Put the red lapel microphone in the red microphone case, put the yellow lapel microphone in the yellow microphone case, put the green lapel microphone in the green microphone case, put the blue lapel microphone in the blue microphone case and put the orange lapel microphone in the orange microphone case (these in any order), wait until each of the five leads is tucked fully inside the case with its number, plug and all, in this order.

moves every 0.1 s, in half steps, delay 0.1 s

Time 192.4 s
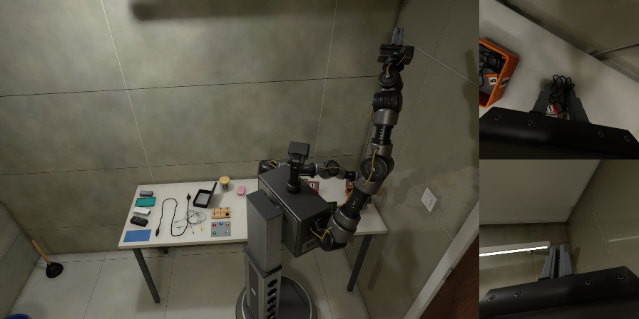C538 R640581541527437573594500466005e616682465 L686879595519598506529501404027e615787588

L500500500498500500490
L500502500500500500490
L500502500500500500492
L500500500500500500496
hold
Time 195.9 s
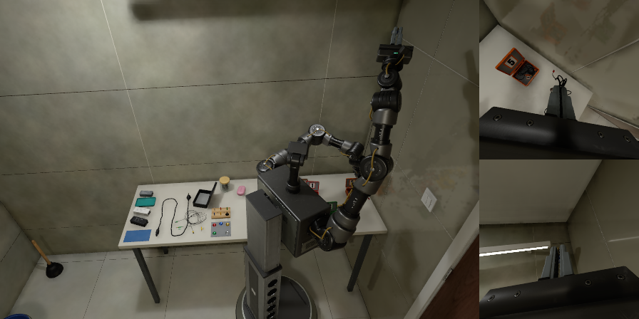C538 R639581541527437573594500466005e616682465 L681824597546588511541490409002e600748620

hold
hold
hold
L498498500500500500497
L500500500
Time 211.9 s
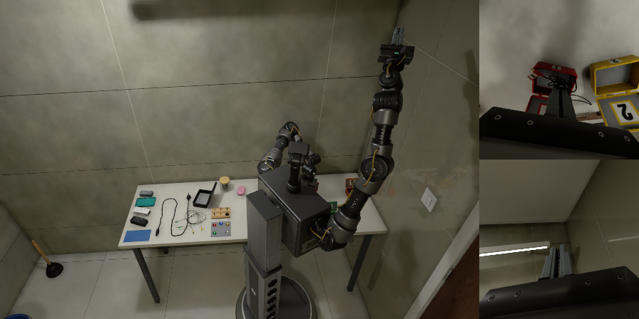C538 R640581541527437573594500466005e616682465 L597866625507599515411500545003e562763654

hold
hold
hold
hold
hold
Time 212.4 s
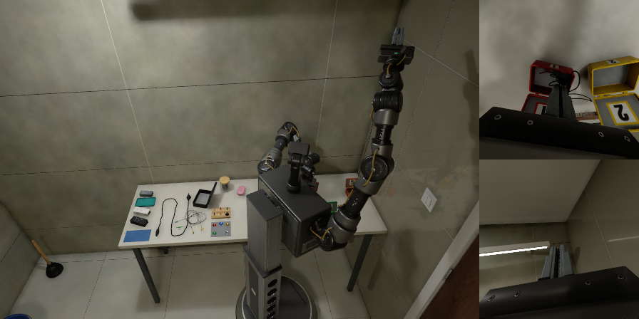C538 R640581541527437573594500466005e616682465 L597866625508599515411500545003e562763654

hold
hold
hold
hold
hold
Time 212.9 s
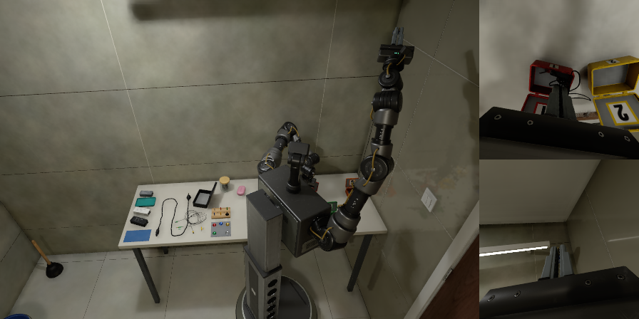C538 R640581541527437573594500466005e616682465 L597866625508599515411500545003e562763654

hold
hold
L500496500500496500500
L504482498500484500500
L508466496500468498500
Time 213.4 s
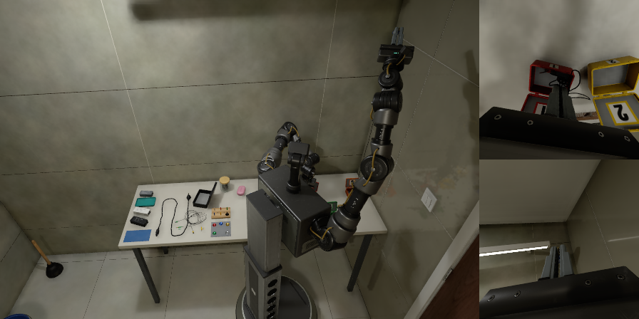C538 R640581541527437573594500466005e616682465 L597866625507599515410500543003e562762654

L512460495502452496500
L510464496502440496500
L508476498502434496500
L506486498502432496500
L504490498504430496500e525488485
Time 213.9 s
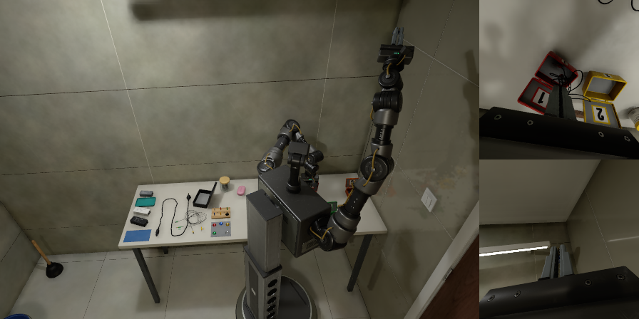C538 R640581540527437573594500466005e616682465 L599857624502598519400503495003e567756651

Re500500500 L502490498506430494500e525486483
L504490498506430494500
L506490498508430492500
L504492498510430492500e525492483
L502492500514432491500e535474472
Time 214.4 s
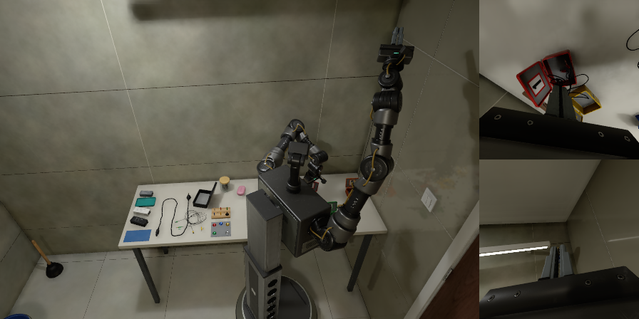C538 R640581541527437573594500466005e616682465 L600855623495597523423511437003e574754647

L500494502518434491500e542476466
L500496502521434489500
L500498502525436487500e556484449
L500500504529438487500
L502498506531438484500e555496447
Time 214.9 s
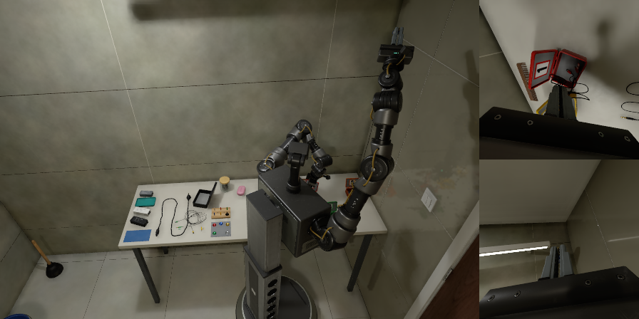C538 R640581541527437573594500466005e616682465 L600854624488593535472531409003e587749636

L498500504531438482500e555494441
L498500504533440478500
L500498504535444476500e551498437
L500500504535446476500e549500435
L500498504533448474500
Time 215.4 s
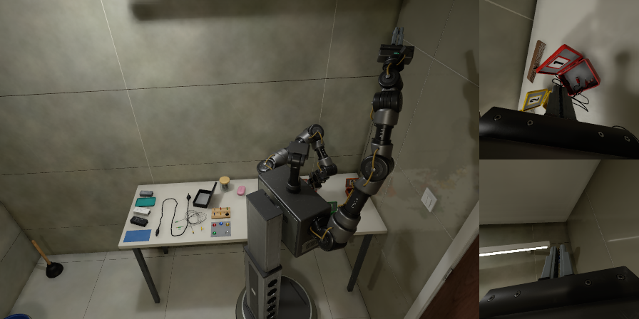C538 R640581541527437573594500466005e616682465 L600854625480583552528556422003e600749620

L498500504529456477500e534508450
L498500504521468483500e528500453
L500500502513484489500
hold
hold
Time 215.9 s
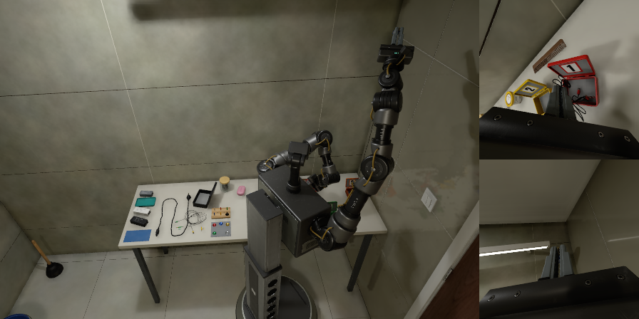C538 R640581541527437573594500466005e616682465 L600854626476575562557562446003e606750611

hold
hold
L500498500500498500500
hold
hold
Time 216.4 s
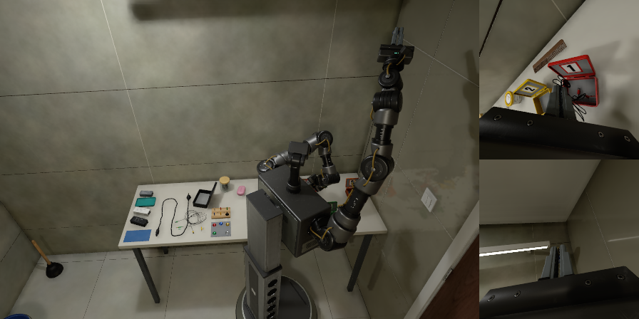C538 R640581541527437573594500466005e616682465 L600854626476575561557562446003e605750611

hold
hold
hold
hold
L500500500
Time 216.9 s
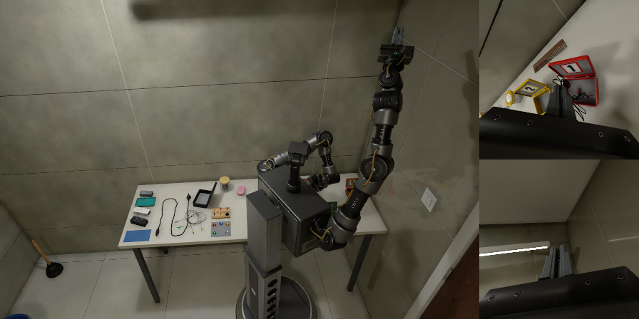C538 R640581541527437573594500466005e616682465 L600854626475575561557562446003e605750611

hold
L496502502498486498500
L492502506498466496500
L489502511500448496500
L487504513502436498500
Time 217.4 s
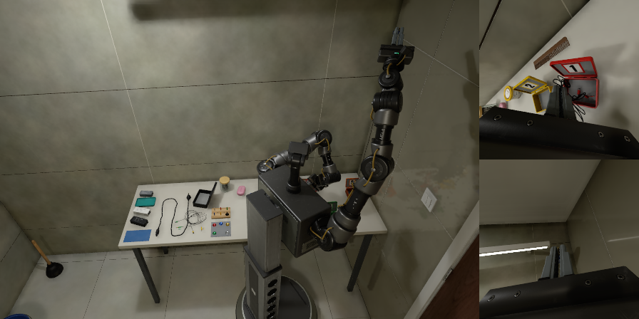C538 R640581540527437573594500466005e616682465 L599854627467576556566561456003e603751615

L487510511504440498500e493520518
L488518509504452500500
L494528504504472502500
L498534500
L502538496494506498500
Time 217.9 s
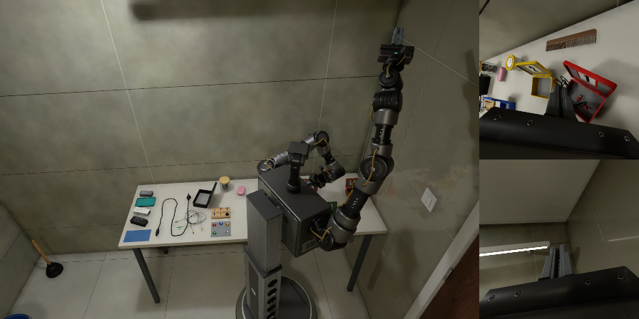C538 R640581541527437573594500466005e616682465 L597859629447574541578562488003e603758618

L506538492486518495500
L509536488476530493500
L513534483466542492500
L513528485464552492500e463500552
L511520487464558494500e451512565
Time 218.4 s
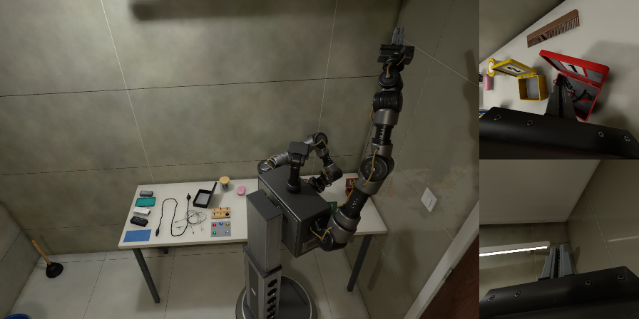C538 R640581541527437573594500466005e616682465 L599868626461584536574553457003e599760625

L508518492466564496500e447518565
L506516494470566495500e449518557
L506514494474566495500e450518551
L506512494476566497500e448522549
L502512496480568499500e450522545
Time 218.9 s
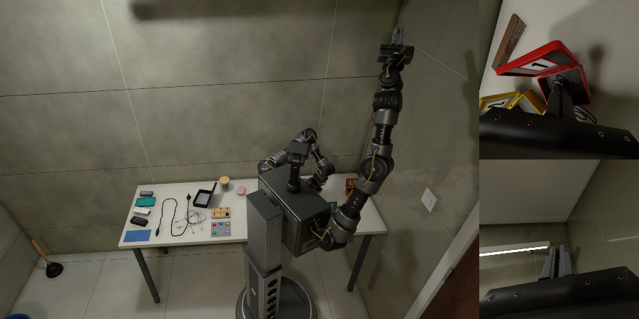C538 R640581541527437573594500466005e616682465 L601873624483595528535532412003e585765640

L500510498482568499500e450522541
L502508500486570499500e456512534
L500508498488570499500e452522536
L500508498490570498500e450522533
L500508500492570498500e453516528
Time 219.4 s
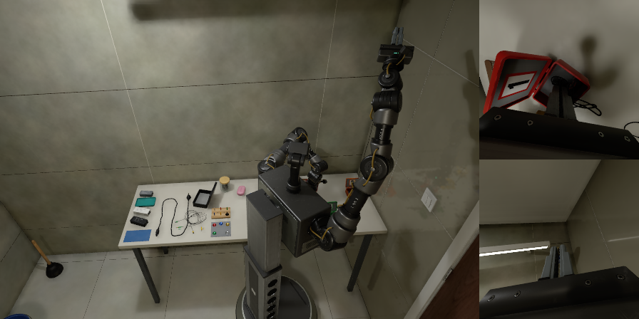C538 R640581541527437573594500466005e616682465 L601875623499598520476519405003e573770649

L502506500494560498500e459514524
L500504500496548498500e461520520
L500502500498528498500
hold
hold
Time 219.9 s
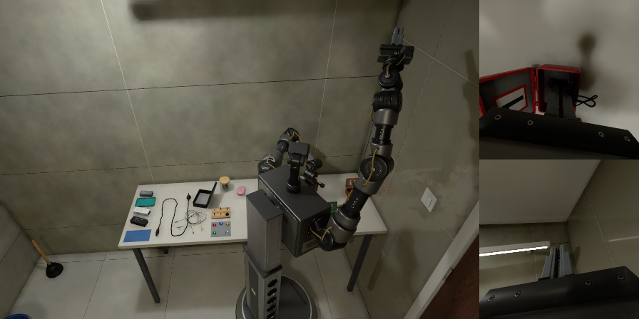C538 R640581541527437573594500466005e616682465 L601876623507599515439516422003e566773653

hold
hold
hold
hold
hold
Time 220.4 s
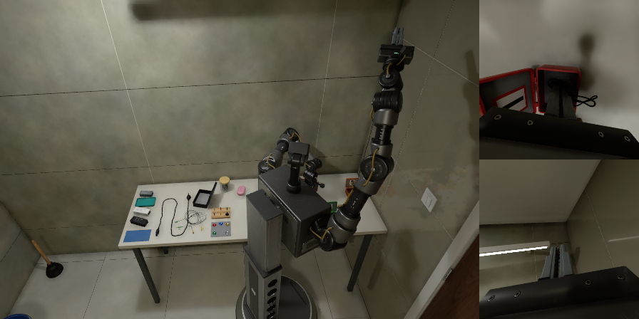C538 R640581541527437573594500466005e616682465 L602876623507599515440516422003e566773653

L500500500502498498500
L500500500502496498513
hold
hold
hold
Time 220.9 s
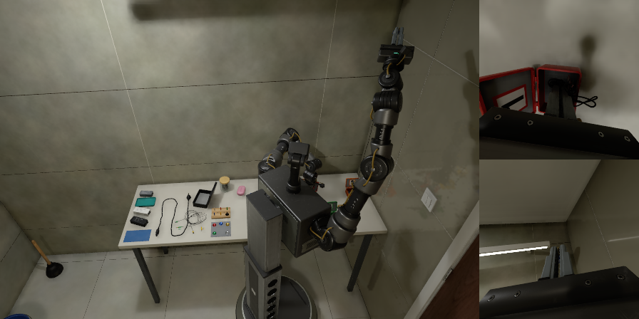C538 R640581541527437573594500466005e616682465 L602876624508598516441517421015e566773653

L500500500500498500500
L500492500498484496500
L500482500498466494500
L500472500496450492500
L498466498496442490500
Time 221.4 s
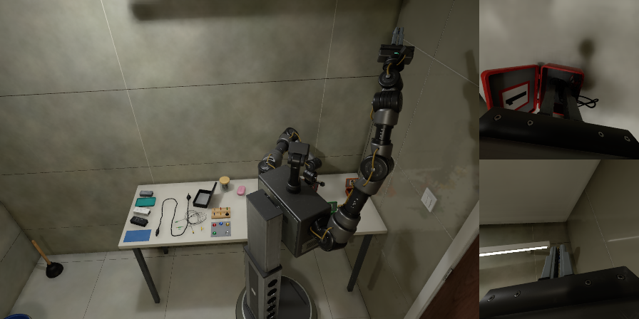C538 R640581541527437573594500466005e616682465 L602874623508598516456518412016e565772653

L492462498496442490500
L486460497496448492500
L480462497496458494500
L478466497498466496500
L486480499498480498500
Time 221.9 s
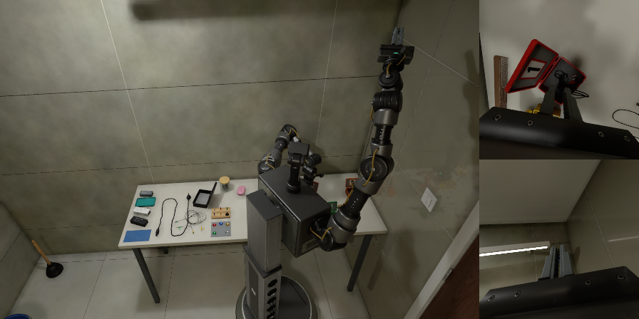C538 R640581541527437573594500466005e616682465 L598864623509598515501515401016e561766655

hold
L500500500500498500500
hold
hold
L500498492500486498530
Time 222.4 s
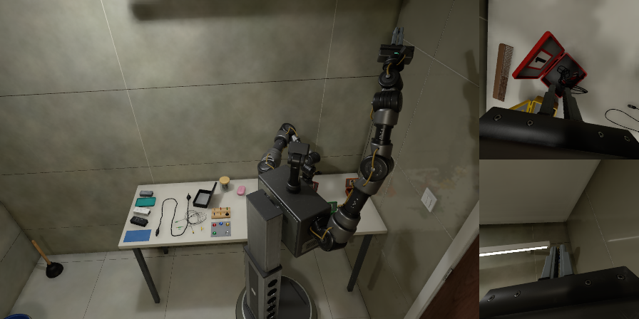C538 R640581541527437573594500466005e616682465 L597862623508598516507515401016e560766655

L499496486498468498500
L501496480498452498500
L501496478498442496500e535488482
L501496474498438496500e541472478
L501494476498436496500e541470476
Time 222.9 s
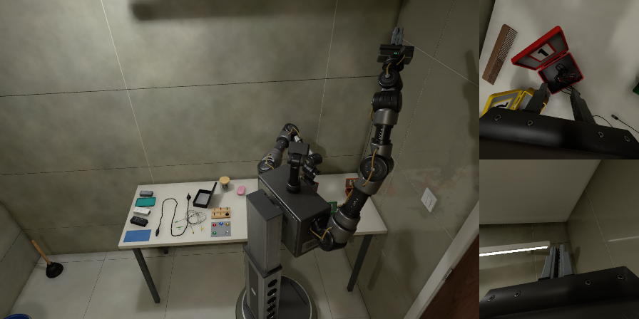C538 R640581541527437573594500466005e616682465 L597861619505599516543513410046e568763651

L501494476498436496500
L501496476498438496500
L499506478500444496500
L499518482500454496500
L500530490498472498500
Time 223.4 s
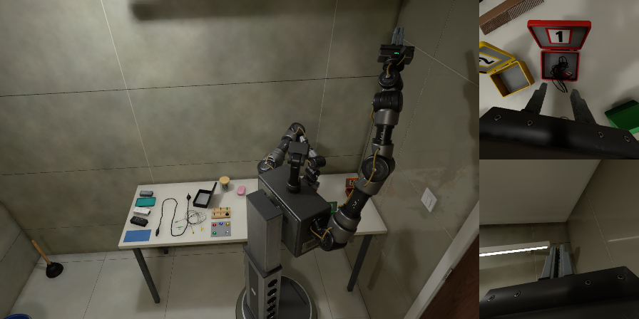C538 R640581541527437573594500466005e617682465 L597861612500599516583509445046e575763647

L500538498496488500500
L500540500496496500500
L500536500496496498500
L500522500
hold
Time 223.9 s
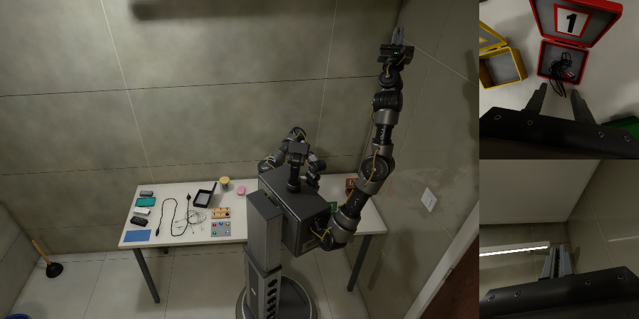C538 R640581541527437573594500466005e617682465 L597871612499599513589507454046e574770648

hold
hold
hold
hold
hold
hold
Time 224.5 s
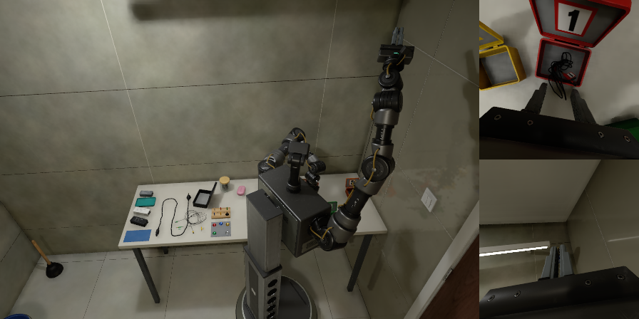C538 R640581541527437573594500466005e617682465 L597871612499599513589507454046e574770648

L500502498494500502500
L502504496492500504500
L500504498494500502500
hold
hold
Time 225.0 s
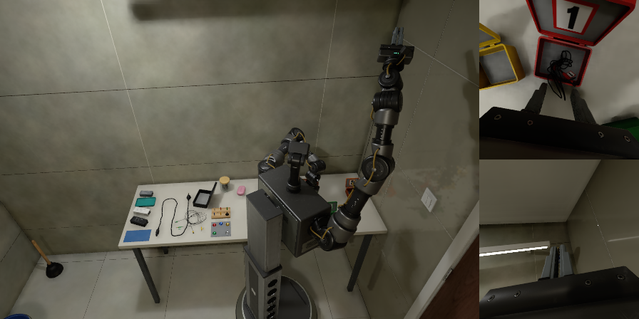C538 R640581541527437573594500466005e617682465 L597872611497600509589507454046e573771649

hold
hold
L500500500500500500460
hold
hold
hold
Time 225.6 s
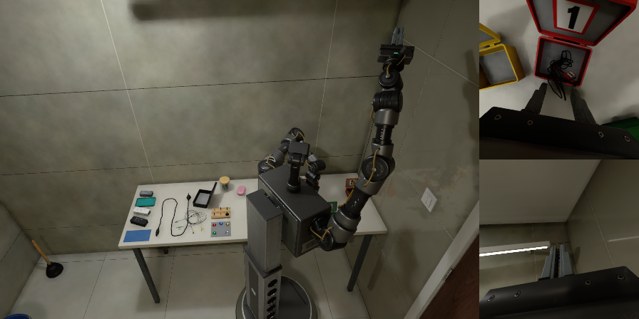C538 R640581541527437573594500466005e617682465 L597872611497600509589507454038e573771649

hold
hold
hold
hold
hold
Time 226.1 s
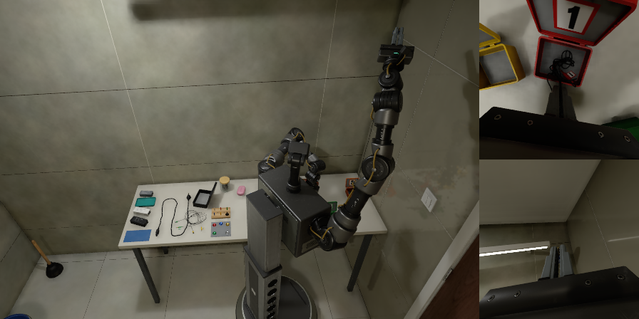C538 R640581541527437573594500466005e617682465 L597872611497600509589507454003e573771649

hold
L498484506504498500500
L497472514510492498500
L495474530512482495500e500472498
L496486540512472495500
L498496544512462493500
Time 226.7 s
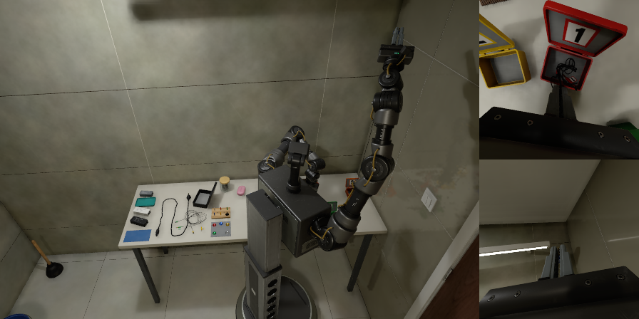C538 R640581540527437573594500466005e616682465 L597867617498599516594507465003e572766649

L500502542510452492500
L504504534505442490500
L509506524503436488500
L509508518501432486500
L507510514501432484500
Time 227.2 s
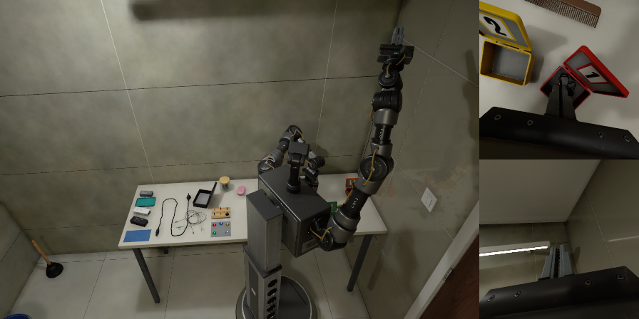C538 R640581541527437573594500466005e616682465 L598869625498598520598498518003e569768651

L506512508501432484500e496510502
L506516502501432484500e504510498
L506516498499432486500
L506514496499432486500
L504512496499432484500
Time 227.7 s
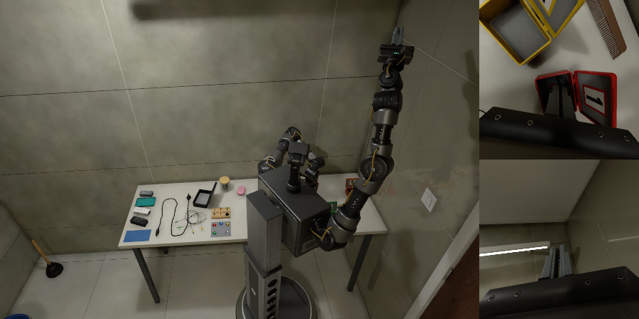C538 R640581541527437573594500466005e616682465 L600872626499598519569487571003e568772651

L502514498499432484500
L502512498499432484500
L504510498499432486500
L502508496499434486500e502508498
L502508496499436486500e500506500
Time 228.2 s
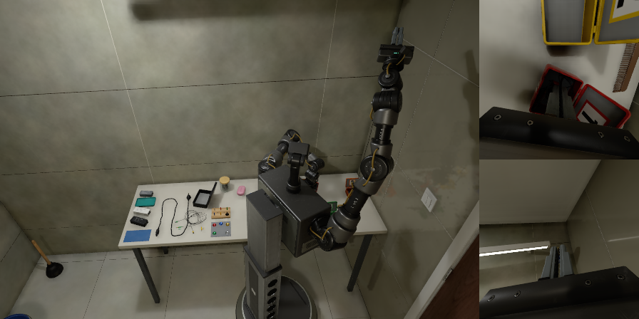C538 R640581541527437573594500466005e616682465 L600875625501598519513481597003e568776652

L502508496499446488500
L502506498498460492500
L500502500498478494500
L500500500500492498500
hold
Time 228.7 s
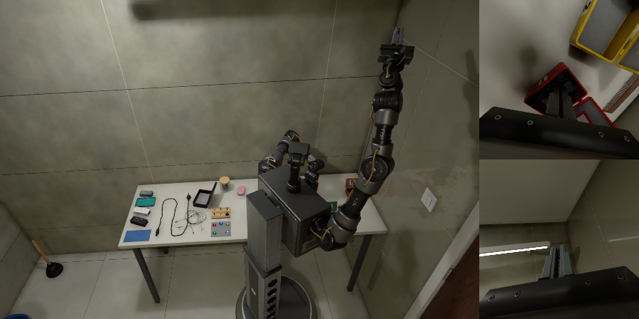C538 R640581541527437573594500466005e617682465 L600876625502598518481482597003e567777652

L500500500
hold
hold
hold
hold
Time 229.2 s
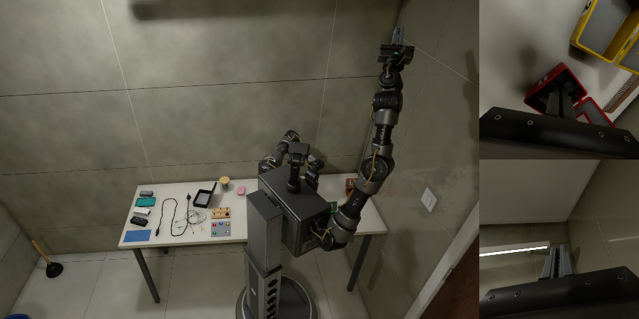C538 R640581541527437573594500466005e617682465 L601876625501598518481482597003e567777652

hold
hold
L500500500498502492500
L500500500493504486513
hold
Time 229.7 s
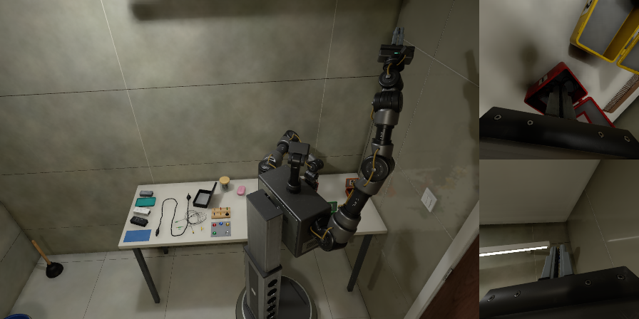C538 R640581540527437573594500466005e617682465 L601876625506598516482485597003e563778654

L498500500498502496500
hold
L502498498500504500500
L502490498502518504500
L500478500502536506500
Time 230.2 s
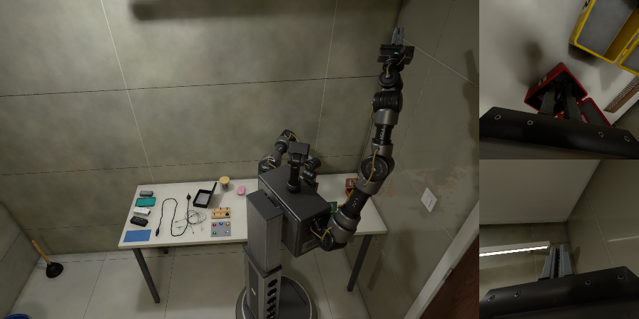C538 R640581541527437573594500466005e617682465 L601876624508598516488485598016e562777654

L500470500504550508500
L500464498504558510500e506464500
L508460492504558510500
L513460485504552508500
L519462481504542506500
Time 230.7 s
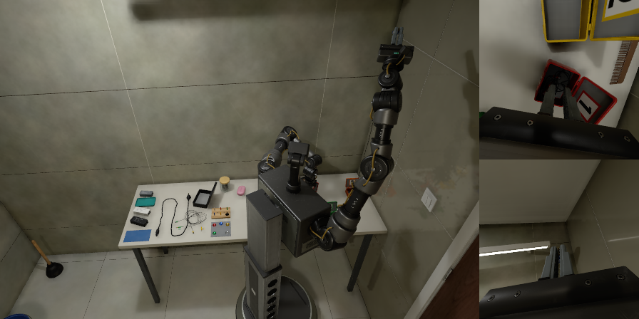C538 R640581541527437573594500466005e616682465 L602866623508598515536483592016e563769654

L519466481502532506500
L511480487502518504500
hold
L500500500
hold
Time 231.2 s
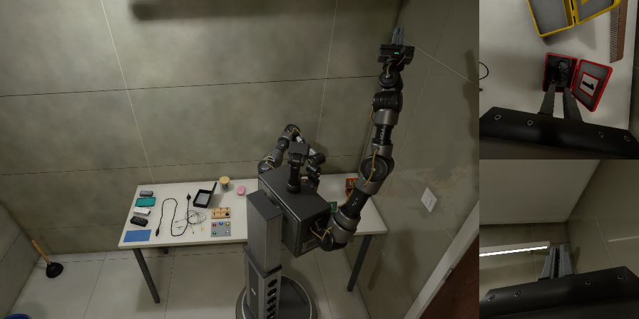C538 R640581541527437573594500466005e616682465 L604862620508598516550482585016e567766652

L500500500500502500484
L502502498498516504500
L502504496498534506500
L502506496498552508500
L500506494498562510500
